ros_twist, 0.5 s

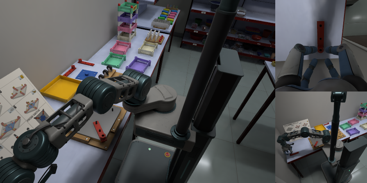R 313 623 68, 0 0 -100, -67 75 0, 42, tips 0 -30 158, 30 0 157, 0 30 158, -31 0 157. Base. Camera 27 728 754, 18 -75 -63, -95 -29 9

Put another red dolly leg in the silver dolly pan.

twist: {linear: {x: 0.007, y: 0.003, z: -0.080}, angular: {x: 0.00, y: 0.00, z: 0.00}}
gripper: {position: 0.042}
thumb: {thumb_x: 0.000, thumb_y: 0.000, thumb_z: 0.000}
index: {index_x: 0.000, index_y: 0.000, index_z: 0.000}
middle: {middle_x: 0.000, middle_y: 0.000, middle_z: 0.000}
ring: {ring_x: 0.000, ring_y: 0.000, ring_z: 0.000}
cmd_vel: {linear: {x: 0.000, y: 0.000}, angular: {z: 0.000}}
